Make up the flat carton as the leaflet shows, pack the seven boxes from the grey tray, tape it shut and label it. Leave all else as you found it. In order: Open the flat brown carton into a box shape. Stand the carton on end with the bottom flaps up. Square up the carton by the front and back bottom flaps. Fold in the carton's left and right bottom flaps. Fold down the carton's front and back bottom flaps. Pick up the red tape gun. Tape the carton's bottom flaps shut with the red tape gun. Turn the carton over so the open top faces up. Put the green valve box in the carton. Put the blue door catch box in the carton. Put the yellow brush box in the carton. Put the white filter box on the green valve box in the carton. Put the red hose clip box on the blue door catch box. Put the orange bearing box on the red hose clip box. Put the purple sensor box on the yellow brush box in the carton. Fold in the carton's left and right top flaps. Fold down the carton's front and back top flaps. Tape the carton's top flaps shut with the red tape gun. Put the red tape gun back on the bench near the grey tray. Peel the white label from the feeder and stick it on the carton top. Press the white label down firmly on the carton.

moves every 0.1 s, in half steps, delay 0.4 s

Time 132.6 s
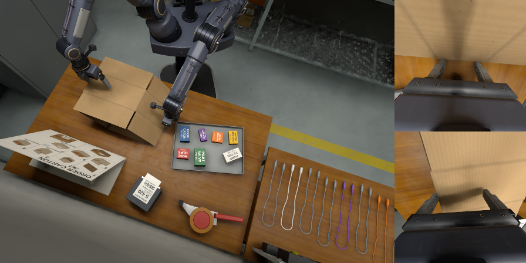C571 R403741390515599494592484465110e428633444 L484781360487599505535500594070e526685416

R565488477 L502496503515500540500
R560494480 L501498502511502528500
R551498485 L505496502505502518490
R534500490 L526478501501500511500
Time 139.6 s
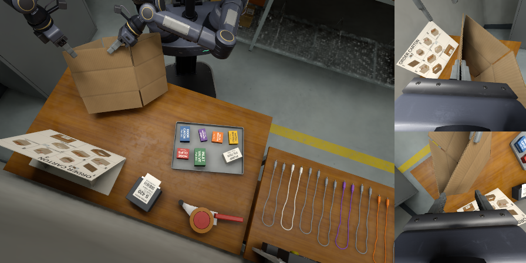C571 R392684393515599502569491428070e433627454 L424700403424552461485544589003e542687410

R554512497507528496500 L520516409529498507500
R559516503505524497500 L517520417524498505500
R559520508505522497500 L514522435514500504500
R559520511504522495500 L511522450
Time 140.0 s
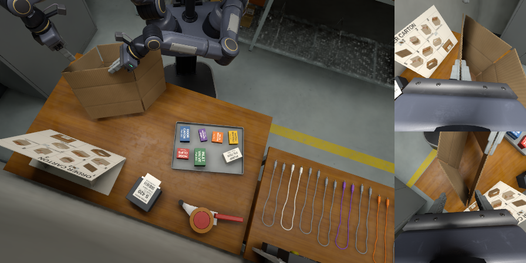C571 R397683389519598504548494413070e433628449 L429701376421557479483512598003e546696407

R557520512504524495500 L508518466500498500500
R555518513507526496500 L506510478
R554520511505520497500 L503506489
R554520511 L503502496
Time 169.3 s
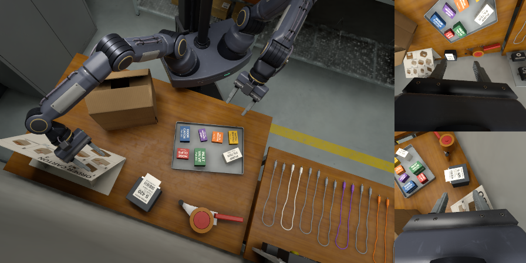C571 R437711283553577465445500417061e461651358 L562692340465582455579500439064e616629439

B517513560
B515511553
R497498504 B513510545
B510508537
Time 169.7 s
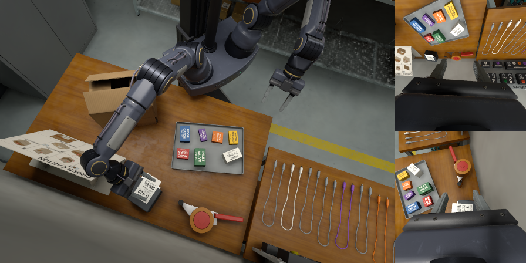C571 R480711264559577476462500408061e485651345 L592692344475582449590500456064e625628450

B508507531
B506505522
B504502513
hold
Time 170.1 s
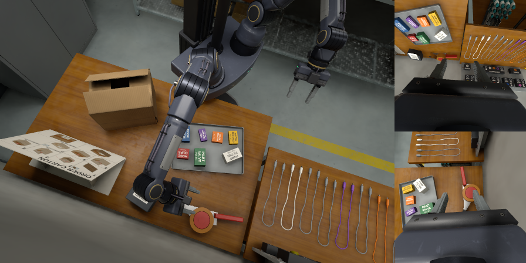C571 R520711254562577485477500403061e511651335 L617692352483582445596500471064e632628461

hold
hold
hold
hold
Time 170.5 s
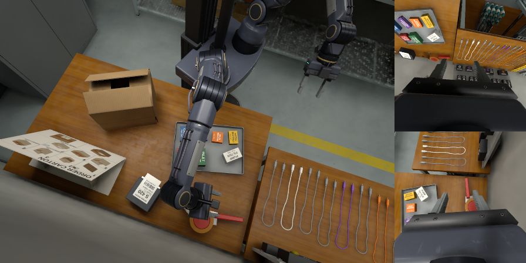C571 R537711253563577490484500401061e523651332 L627692357487582444598500478064e634628467

hold
hold
R514544492
R529590479
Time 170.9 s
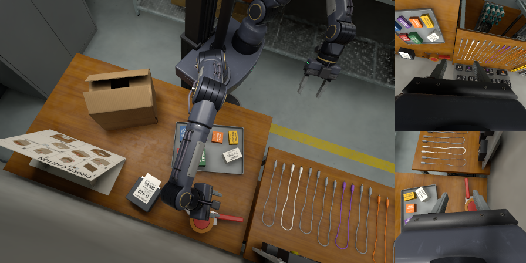C571 R537711253563577490484500401061e523651332 L627692357487582444598500478064e634629467

R536610475
R534606474
R533602477
R533604477
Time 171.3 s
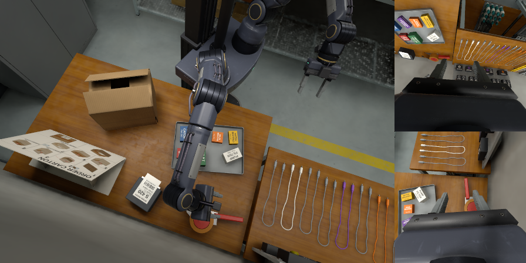C571 R539717251563577490484500401061e523652331 L627692357487582444598500478064e634629467

R535606476
R533598477
R518560487
R505518497
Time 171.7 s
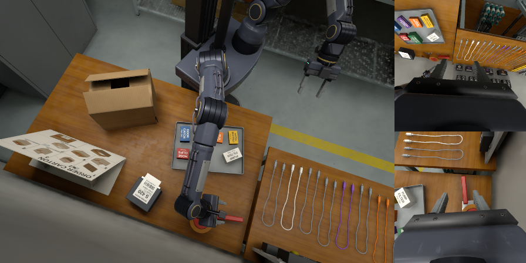C571 R547741245563577490485500401061e526665323 L627692357487582444598500478064e634629467

hold
hold
R510530501
R519562501
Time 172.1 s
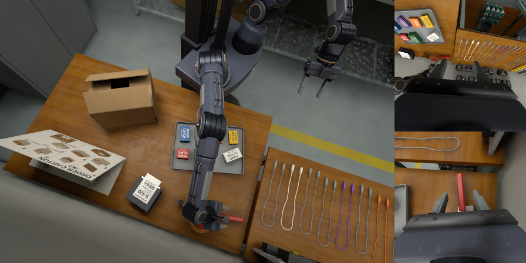C571 R552759241563577490484500401061e528680317 L627692357487582444598500478064e634628467

R522572502
R518558499
R514548501
R510534501
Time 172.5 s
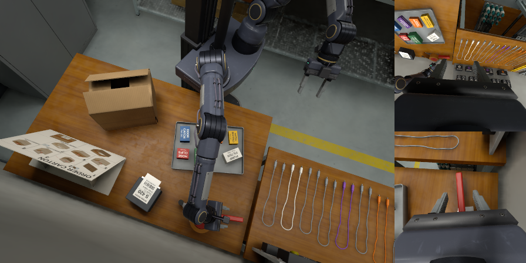C571 R554766241563577490485500401061e529685316 L627692357487582444598500478064e634629467

R505516502
R502504503500500500460
R499496503500500500460
R499496503500500500460
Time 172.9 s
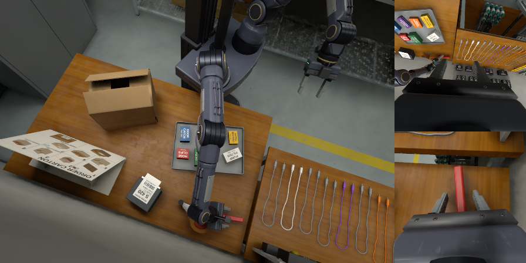C571 R558777240563577490484500401061e530693314 L627692357487582444598500478064e634628467

R499498503500500500460
R499498503500500500460
R499498503500500500472
R499496503
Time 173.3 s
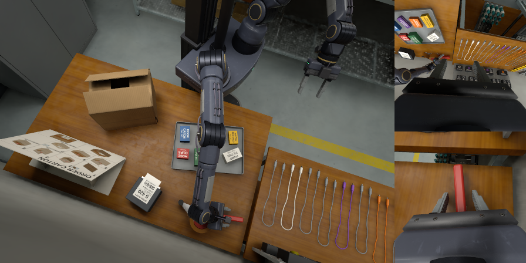C571 R558777240563577490484500401050e530694314 L627692357487582444598500478064e634628467

hold
R499492503
R499472503
R499446503498500501500
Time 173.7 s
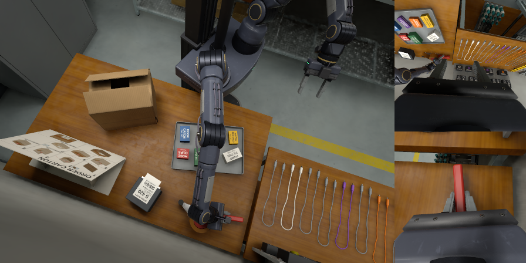C571 R558778240563577490485500401022e530695314 L627692357487582444598500478064e634629467

R499416503e513442507
R503398505498498501500
R523388521496494484500
R544384542491488468500
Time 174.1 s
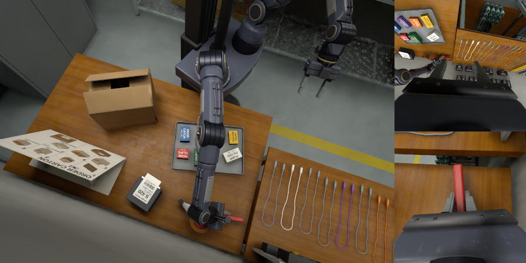C571 R558773240564576490484500401022e530690315 L627692357487582444598500478064e634629467

R553382550490488462500
R554382552490488462500
R554382552489488460500
R552382551489488460500
